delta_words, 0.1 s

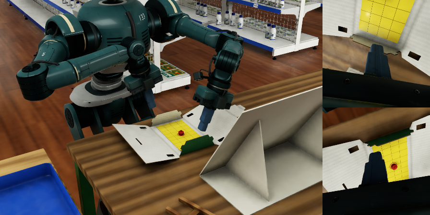R -45 574 1170, 24 96 12, 86 -27 43, 0. L 112 595 1048, -33 93 -16, 83 37 43, 0. Base. Camera 665, -1 45 89, 100 2 0

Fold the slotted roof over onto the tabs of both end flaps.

R left 25 up 8 near 42 tipaway 1 tipright 2 L right 12 down 11 away 30 tipnear 4 tipleft 9 B500500500
